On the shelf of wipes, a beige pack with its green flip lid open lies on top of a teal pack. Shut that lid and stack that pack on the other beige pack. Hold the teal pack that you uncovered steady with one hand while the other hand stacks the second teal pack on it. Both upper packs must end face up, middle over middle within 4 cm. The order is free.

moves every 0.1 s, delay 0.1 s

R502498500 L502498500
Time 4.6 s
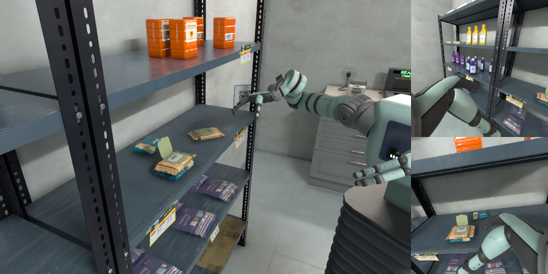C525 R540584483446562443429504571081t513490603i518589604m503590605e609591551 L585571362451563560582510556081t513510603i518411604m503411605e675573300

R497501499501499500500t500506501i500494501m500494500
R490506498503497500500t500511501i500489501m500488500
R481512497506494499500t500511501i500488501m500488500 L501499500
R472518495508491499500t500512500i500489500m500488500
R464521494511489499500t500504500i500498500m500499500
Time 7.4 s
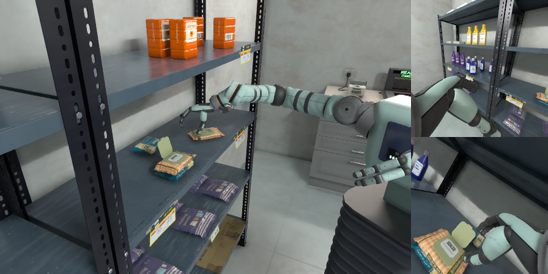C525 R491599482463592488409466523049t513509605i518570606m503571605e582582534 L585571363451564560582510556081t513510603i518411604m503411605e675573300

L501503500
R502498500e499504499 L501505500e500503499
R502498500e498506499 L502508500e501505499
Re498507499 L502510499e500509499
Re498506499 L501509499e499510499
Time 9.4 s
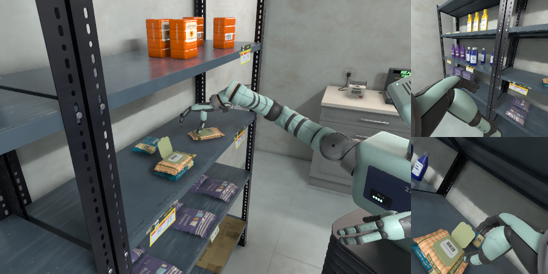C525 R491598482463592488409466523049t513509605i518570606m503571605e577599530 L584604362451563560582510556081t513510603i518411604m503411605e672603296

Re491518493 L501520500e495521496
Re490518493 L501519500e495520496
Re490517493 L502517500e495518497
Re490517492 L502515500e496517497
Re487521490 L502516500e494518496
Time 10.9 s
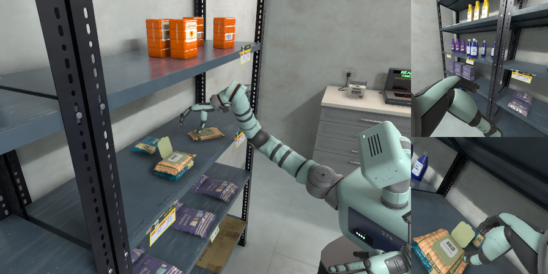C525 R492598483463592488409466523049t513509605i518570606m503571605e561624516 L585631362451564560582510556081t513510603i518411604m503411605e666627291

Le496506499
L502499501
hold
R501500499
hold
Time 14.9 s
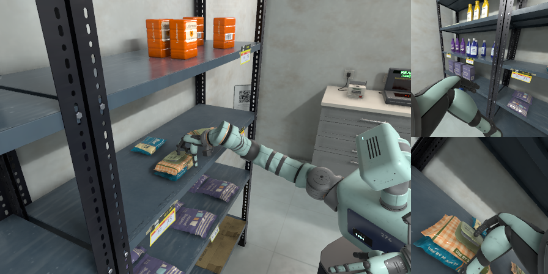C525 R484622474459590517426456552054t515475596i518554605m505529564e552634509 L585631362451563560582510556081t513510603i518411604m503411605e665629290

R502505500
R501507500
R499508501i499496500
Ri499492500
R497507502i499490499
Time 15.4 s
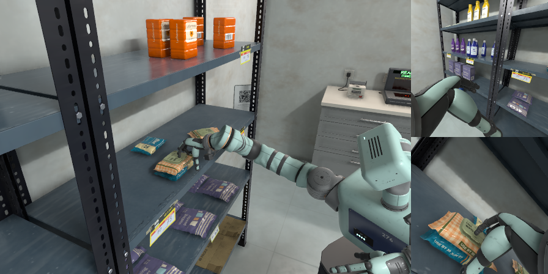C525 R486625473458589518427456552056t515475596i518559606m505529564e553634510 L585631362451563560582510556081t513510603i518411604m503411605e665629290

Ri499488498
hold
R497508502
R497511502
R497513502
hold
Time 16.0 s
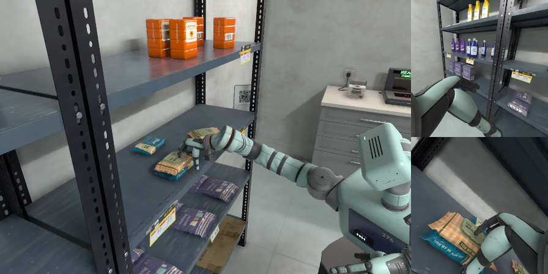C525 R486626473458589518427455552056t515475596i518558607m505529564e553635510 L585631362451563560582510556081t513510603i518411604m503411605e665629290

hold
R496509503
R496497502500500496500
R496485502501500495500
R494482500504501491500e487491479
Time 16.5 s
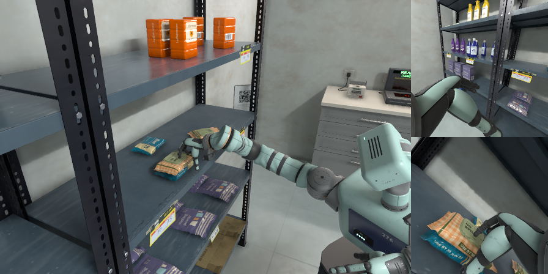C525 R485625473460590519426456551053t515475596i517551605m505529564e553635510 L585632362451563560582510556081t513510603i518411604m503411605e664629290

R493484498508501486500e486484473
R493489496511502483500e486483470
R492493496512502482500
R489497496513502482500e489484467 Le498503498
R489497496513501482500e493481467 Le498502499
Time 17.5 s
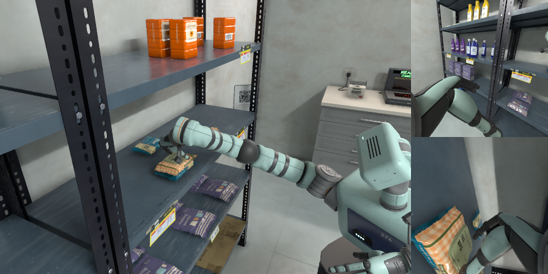C525 R475618472519580556412489545051t515475596i517547604m505529564e543618475 L585631362451563560582510556081t513510603i518411604m503411605e665629290

R498499499505500493500
hold
R502500500501500500500
hold
hold
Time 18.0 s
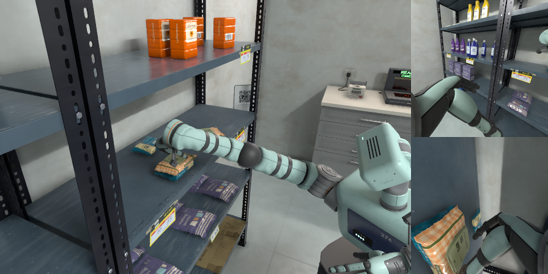C525 R474617471526574562411494545051t515475596i517547604m505529564e543616464 L585631362451563560582510556081t513510603i518411604m503411605e665629290

hold
hold
R503500501
R504500502
hold
hold
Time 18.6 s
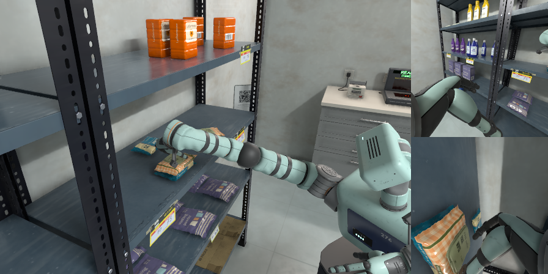C525 R474618471526574562411494545051t515474596i517547604m505529564e543616465 L585631362451563560582510556081t513510603i518411604m503411605e665629290

hold
Ri500503501m500501501
Rt499498498i500520503m500505512
Rt498496496i500543497m499527530
Rt498495494i500552489m499560532
Rt497497495i500542484m499570516
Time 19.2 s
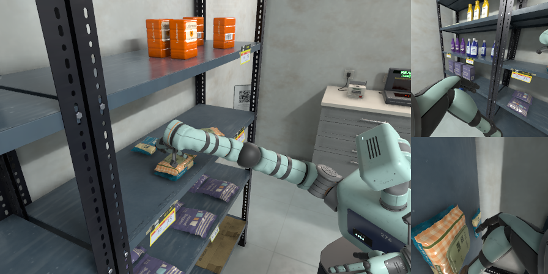C525 R474618471526574562411494545074t514472594i517576606m504542586e543616465 L585631362451563560582510556081t513510603i518411604m503411605e665629290

Rt499498496i501524486m500556498
Rt500499498i501511492
Rm500512494
Ri500502499
R504504500t500505505i500495504m500495505
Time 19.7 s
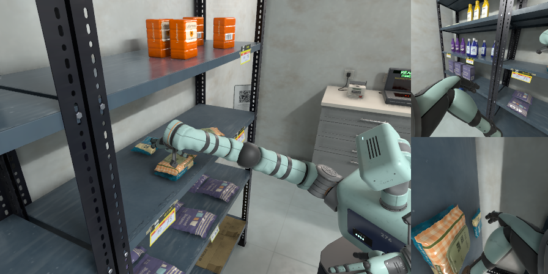C525 R474618471526574562411494545081t512469589i518610590m504609591e543616465 L585631362451563560582510556081t513510603i518411604m503411605e665629290

R505512499t500510509i500489509m500489509
R505520500499500500500t500511509i500488509m500489509
R505524500498499500500t500509506i500487508m500488508e497511519
R505523500i500486508m500488507e500506517
R505519499t500504502i500488506m500487504e501503511
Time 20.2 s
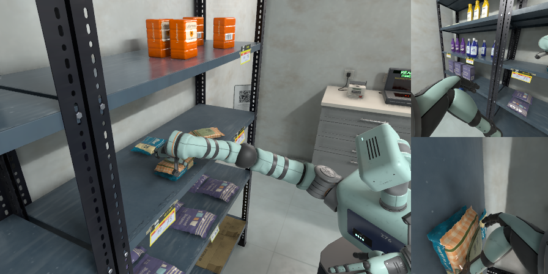C525 R475626471525575561411494544081t512479598i518598599m504598601e542621473 L585631362451563560582510556081t513510603i518411604m503411605e665629290

R505512499t500505503i500488504m500487502e501501506
R504506500499500500500t501506503i500487501m500489500
Rt501508503i500493501m500488500
R502500500499500500500t502512503i500502499m500495500
Rt502514503m500495500
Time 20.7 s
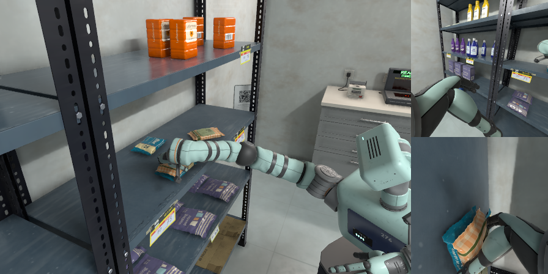C525 R476632471525576561411494544081t511487602i517583605m504580605e542621477 L585631362451563560582510556081t513510603i518411604m503411605e665629290

Rt502503501i501497501m500498500
Rt501512503i501484501m500491500
Rt501520504i500478501m500487500
Rt502525504i500479500m500487499
Rt502523503i500483500m500489499
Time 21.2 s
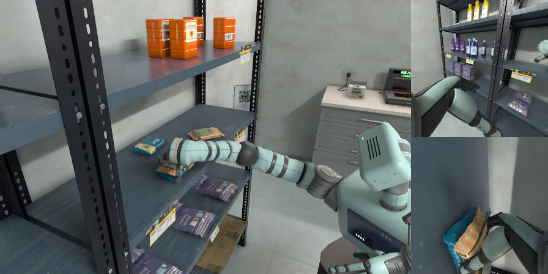C525 R476632471525576560411494544068t511496605i517577605m504576605e542621477 L585631362451563560582510556081t513510603i518411604m503411605e665629290

Rt502521502i501484500m500490499
hold
Rt502519501
Rt502519501i501487499m499491499
hold
Rt502519500
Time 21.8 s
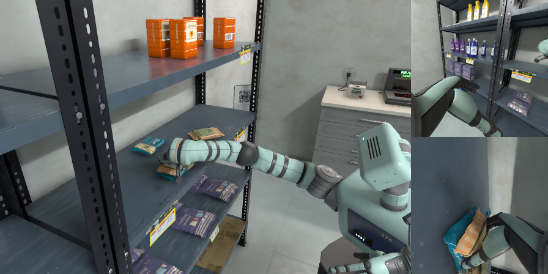C525 R476632470525576560411494544058t511501606i517571605m504573605e542621477 L585631362451563560582510556081t513510603i518411604m503411605e665629290

Ri501488499m500491499
R501497501i501487499
R501490501t503519500m500490499e500495492
R502482500t502520500e502489488
R503478500t502520499i500488499
R503476500t500519499m499491499
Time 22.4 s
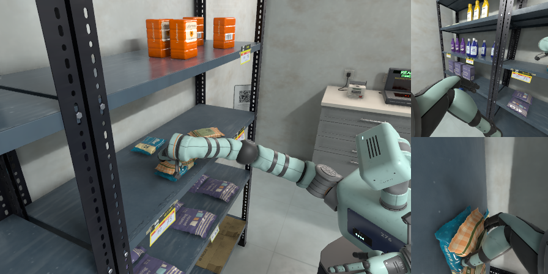C525 R475628471525576560411495544054t514503606i518569605m504570605e543619475 L585632363451564560582510556081t513510603i518411604m503411605e665629290

R504476500t500518499
R505481500t499517500i499489499
R504492500t499495499i500509501m500506501
Rt499487499i500515501m500512501
hold
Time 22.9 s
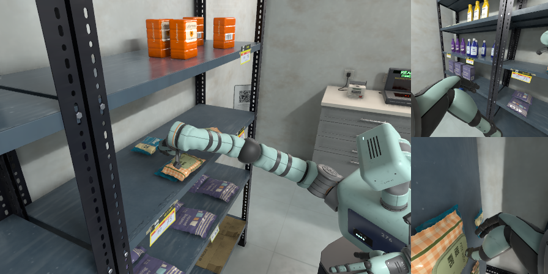C525 R476620470525576560411494544038t513514605i518564605m503566605e544615470 L585631362451563560582510556081t513510603i518411604m503411605e665629290

hold
Rt500497500
hold
hold
hold
hold
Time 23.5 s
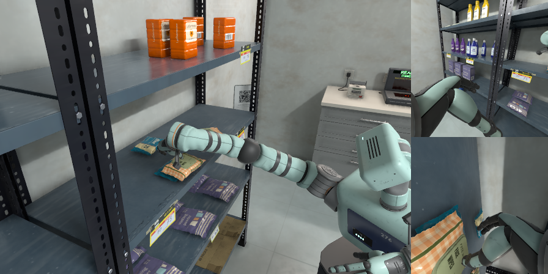C525 R475620470525576560411494544057t513505605i518574605m503574605e544615471 L585631362451563560582510556081t513510603i518411604m503411605e665629290

hold
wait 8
R505498499501499503500t500498500i500502500m500502500
R509498498503499505500t500492500i500508500m500508500
R511499497504499507500t500487499i500513499m500513500e505497517
R512499497504498508500t500484497i500516497m500516498e506492517
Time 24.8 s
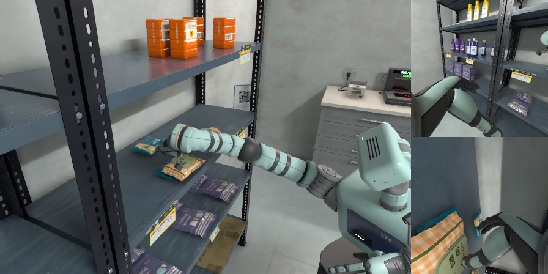C525 R477620470521575562410490543062t513502605i518576606m503577605e544615474 L585631362451563560582510556081t513510603i518411604m503411605e665629290

R513499497504498508500t500483494i500517494m500517495e507492516
R513499497504498507500t500483491i500517490m500517491e506491511
R510499497503498506500t500485491i500515490m500513492e505493507
R507499498502499505500t498491493m500510493
R505499499t500495495
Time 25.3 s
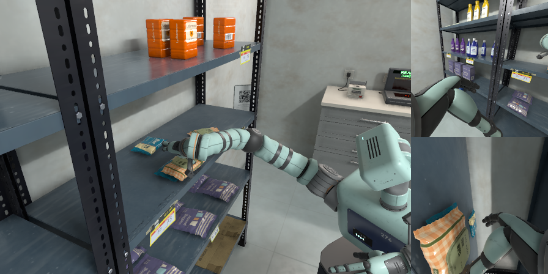C525 R482620468508573568411473538081t513477597i518601596m503601598e548610484 L585631362451563560582510556081t513510603i518411604m503411605e665629290

Rt501498498
R502498500500500500500t501499499
hold
R502500500t500502502i500496503m500497503
R502508499499502499500t500504504i500495504m500495504
R503516499499504498500t500504503e499496492
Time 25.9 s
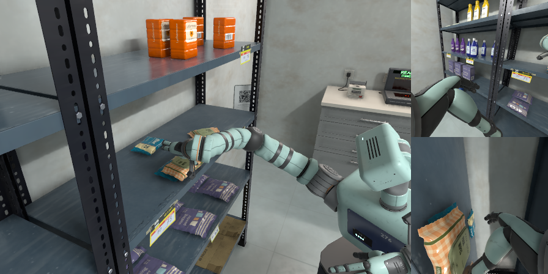C525 R482620468506572569412471538081t513473593i518606593m503607594e549610484 L585631362451563560582510556081t513510603i518411604m503411605e665629290

R503520499499505497500t500502501i500499500m500499500e500495491
R503521499498504497500t500503502i500496502m500498501e499497492
R502519499t500499499i500499500m500499500e498500494
R501514500t500501500i500499501e498501496
R501507501t500507503i500495502m500496501e498501497
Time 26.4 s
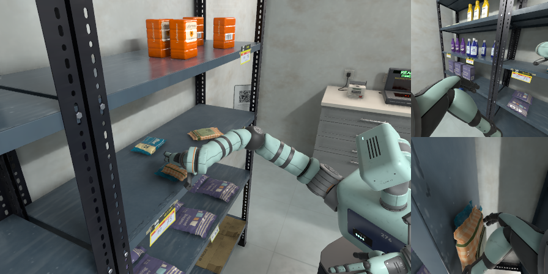C525 R483631467514573567414476544081t513477596i518600597m503602598e549608482 L585631362451563560582510556081t513510603i518411604m503411605e665629290

Rt500501500i501500500m501500500
Rt500504502i500498501m500498501
Ri500499501m500499501
Rt500502501i500499501
Rt500499500
R501498500t500499500
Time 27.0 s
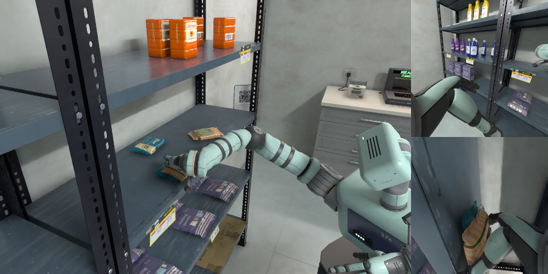C525 R483634467513573567413476544081t513482598i518598599m503599599e549608482 L585631362451563560582510556081t513510603i518411604m503411605e665629290

R500497501t500499500m500500501
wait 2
Rm500499501
hold
Rt500503502i500497502m500498501
Rt501510504i500493503m500496501
R501499501t501518506i499488505m500493502
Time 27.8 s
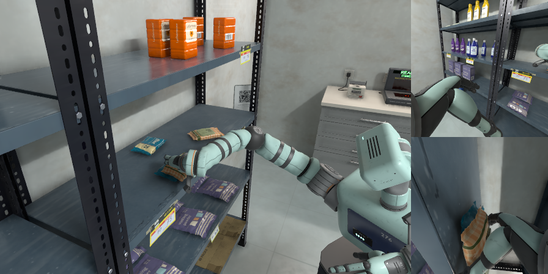C525 R482633467513573567413476544081t512480598i518598599m503598600e549608482 L585631362451563560582510556081t513510603i518411604m503411605e665629290

R500499501t501519505i499488504m500493502
Rt500515503i500490502m500494501
R500499501t500512502i500492502m500496501
Rt500514502i500489504m500492503
R501500501t500514502i500489504m500492503
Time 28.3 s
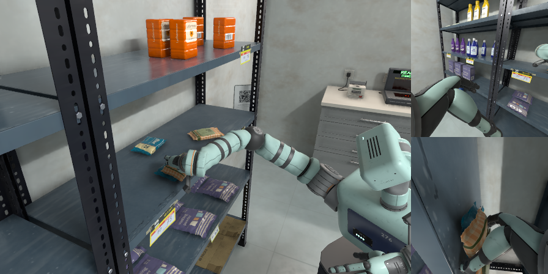C525 R482633468513573567413476544078t513497604i517586603m503590603e549608482 L585631362451563560582510556081t513510603i518411604m503411605e665629290

Rt501515503i500486504m500491502
R501501501
Rt501518500i500482501m500489500
hold
hold
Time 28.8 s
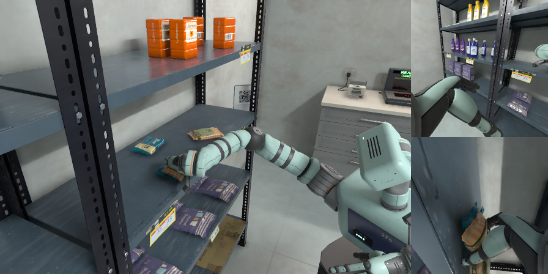C525 R482634468513573567414475544062t513506606i516581606m504580605e549608482 L585631362451563560582510556081t513510603i518411604m503411605e665629290

Rt500513499i501486500
Rt500513498m500493499
Rt500513498i501486499
Rt500514497i501485499m500492499
Ri501484499m500491500
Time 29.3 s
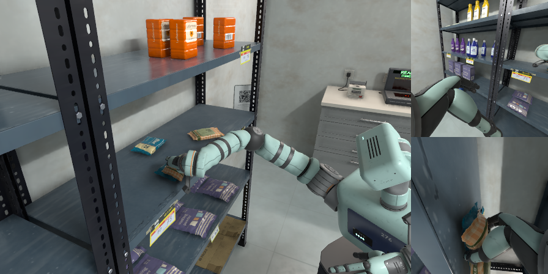C525 R481634468513573567414475544051t514512605i516576606m504576605e549608482 L585631362451563560582510556081t513510603i518411604m503411605e665629290

Rt500509498i501486499m499491499
Rt499504500i502489500m499492500
Rt499496500i502495500m499496500
Rt499496500
Rm500496500
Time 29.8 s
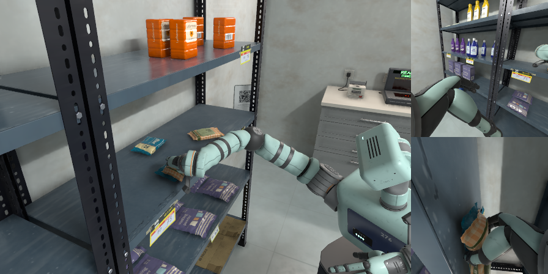C525 R481634468513573567414475544050t514511604i516574605m504573605e549608482 L585631362451563560582510556081t513510603i518411604m503411605e665629290

hold
hold
hold
hold
hold
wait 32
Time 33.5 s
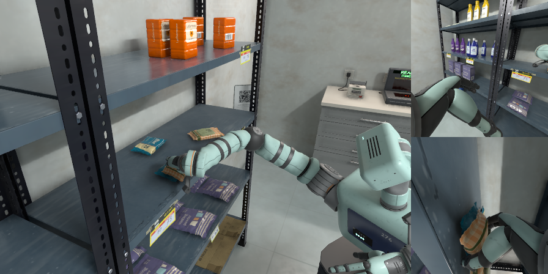C525 R481634468513573567414475544060t513503604i516576605m504574606e549608482 L585631362451563560582510556081t513510603i518411604m503411605e665629290

R501493500
R499486501
R497481503
R496479504
R494479505
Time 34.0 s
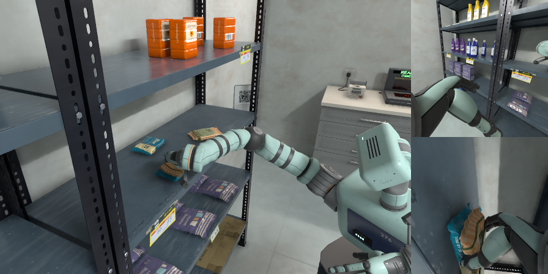C525 R480629469514573567413476544060t515502604i518575605m504573606e549608481 L585631362451563560582510556081t513510603i518411604m503411605e665629290

R492479505
R492483505
R493486505t498500500i500503500m500503500
R497492504t498499500i500505500m500504500
R500497502i500504500m500504500
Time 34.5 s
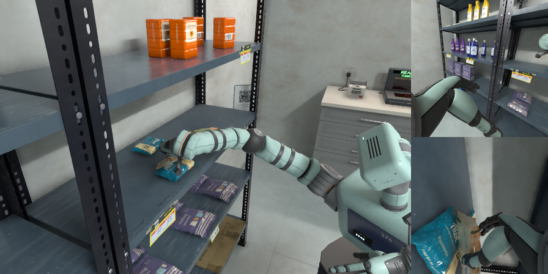C525 R475620471514573567413476544053t514505604i518571605m504571605e548608476 L585631362451563560582510556081t513510603i518411604m503411605e665629290

hold
hold
hold
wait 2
Rt499501501
hold
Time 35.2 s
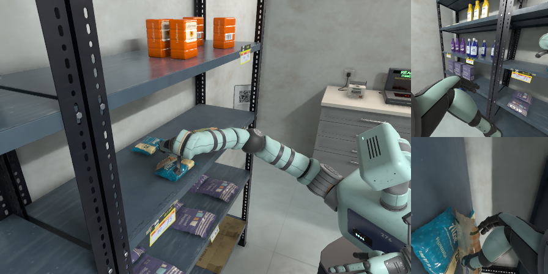C525 R475620471513573567413476544057t513504604i518574605m503574605e548608476 L585631362451563560582510556081t513510603i518411604m503411605e665629290

hold
Rt499502500
hold
hold
hold
hold
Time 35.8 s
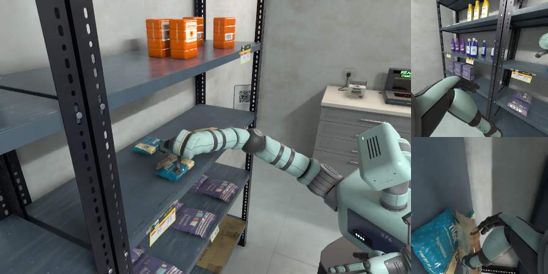C525 R475620471513573567413476544057t513504605i518574605m503574605e548608476 L585631362451563560582510556081t513510603i518411604m503411605e665629290

hold
Rt499502499
hold
hold
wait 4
Rt500501501
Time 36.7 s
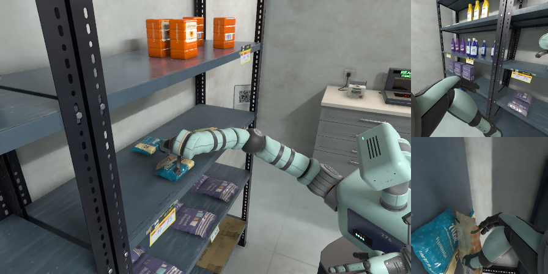C525 R475620471513573567413476544056t512505604i518574605m503574605e548608476 L585631362451563560582510556081t513510603i518411604m503411605e665629290

Rt500500501
hold
hold
hold
hold
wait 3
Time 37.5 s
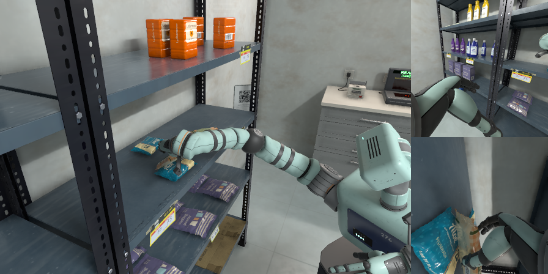C525 R475620471513573567413476544057t513504605i518574605m503574605e548608476 L585631362451563560582510556081t513510603i518411604m503411605e665629290

hold
Rt499502499
hold
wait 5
Rt500500501
hold
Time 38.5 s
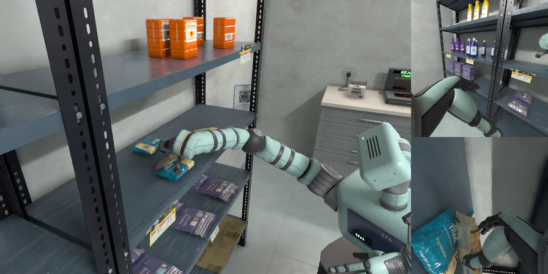C525 R475620471513573567413476544056t512505604i518574605m503574605e548608476 L585631362451563560582510556081t513510603i518411604m503411605e665629290

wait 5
Rt499502500
hold
hold
hold
hold
Rt500501499
hold
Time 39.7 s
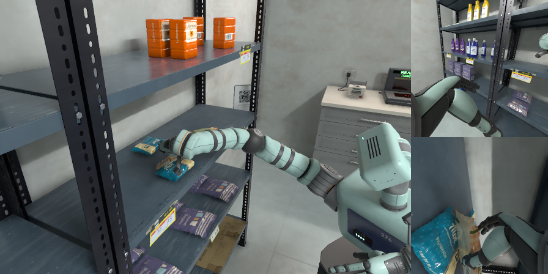C525 R475620471513573567413476544056t513505605i518574605m503574605e548608476 L585631362451563560582510556081t513510603i518411604m503411605e665629290

hold
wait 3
Rt499501501
hold
hold
hold
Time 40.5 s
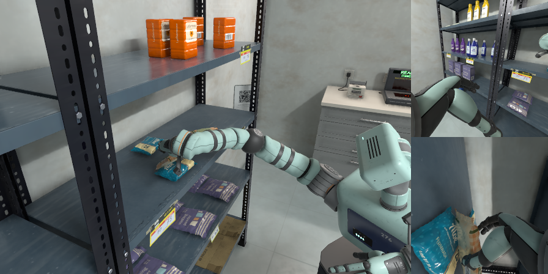C525 R475620471513573567413476544057t513504605i518574605m503574605e548608476 L585631362451563560582510556081t513510603i518411604m503411605e665629290

hold
hold
Rt499502500
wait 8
Rt499501499
hold
hold
hold
hold
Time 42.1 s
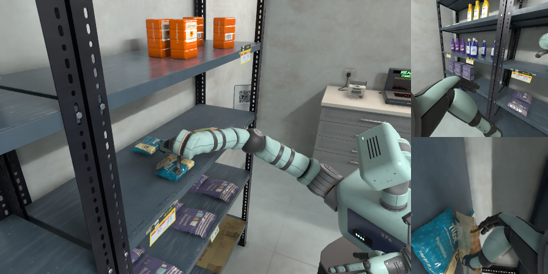C525 R475620471513573567413476544056t512505604i518574605m503574605e548608476 L585631362451563560582510556081t513510603i518411604m503411605e665629290

hold
Rt500501501
hold
hold
hold
hold
hold
Rt499501500
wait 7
Rt499500500i500499500m500499500
R503498501498501502500t500505500i500493500m500494500
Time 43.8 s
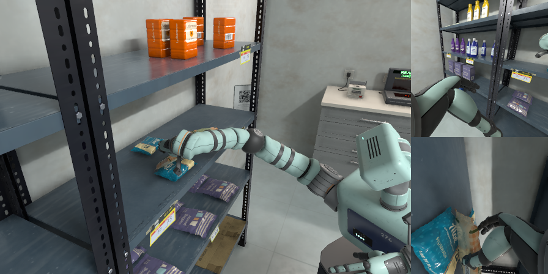C525 R475620471513573567413476544056t513505605i518574605m503574605e548608476 L585631362451563560582510556081t513510603i518411604m503411605e665629290

R504498501495501504500t500511500i500488500m500488500
R506498501492501506500i500488500m500488500
R507498502490502508500t500510500i500488500m500488500
R507498502489503509500t500510500i500489500m500489500
R507499502488503510500t499511500i500495500m500494500
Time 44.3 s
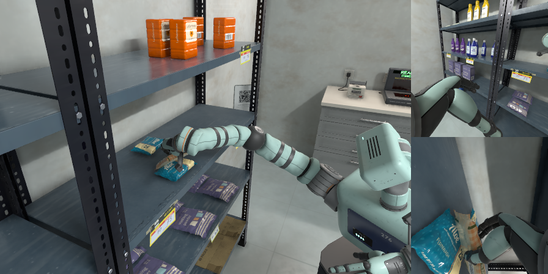C525 R476620471508581558417473549035t513513605i518560605m503561606e550607481 L585631362451563560582510556081t513510603i518411604m503411605e665629290

R506499501488502510500t499511500i500501500m500495500
R506499501489502509500t500505498i499493498m500497499
R506499501492502507500t500504499i499491499m500495499
R504499501494501505500t500504499i500490499
R503499501t500505499m500495499
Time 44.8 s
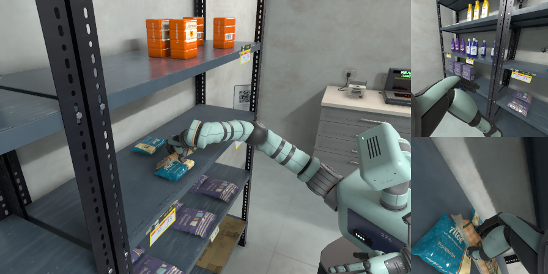C525 R478620471496591542423471557024t513520605i518558606m503555606e552606489 L585631362451563560582510556081t513510603i518411604m503411605e665629290

hold
hold
Rt500506499
hold
hold
Ri499494498
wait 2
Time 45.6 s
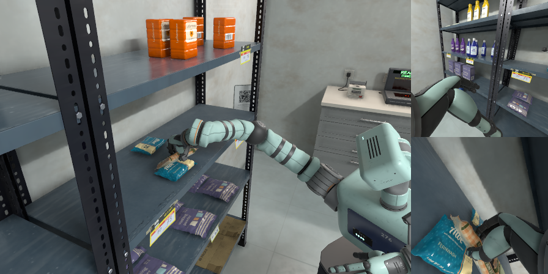C525 R479620471493592538425470559022t513519605i518554606m503552605e553606490 L585631362451563560582510556081t513510603i518411604m503411605e665629290

Ri500494499
hold
hold
hold
Rm500497499
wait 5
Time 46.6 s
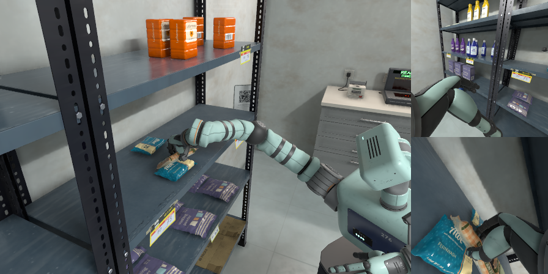C525 R479620471493592538425470559021t513519605i518554606m503551605e553606490 L585631362451563560582510556081t513510603i518411604m503411605e665629290

hold
hold
hold
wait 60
R502500500501500502500
R502501500503500505500
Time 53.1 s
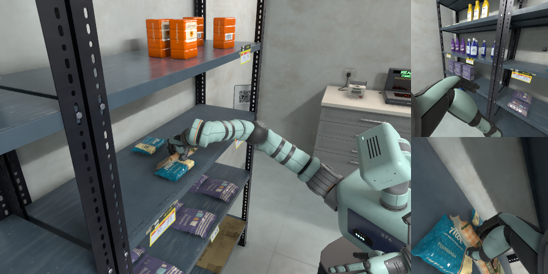C525 R479620471493592538425470559021t513519605i518554606m503551605e553606490 L585631362451563560582510556081t513510603i518411604m503411605e665629290

R503501499506500509500
R503501500509500512500t500507499
R503502500510500513500
R502503500510500514500
R502502500510500514500i499494499
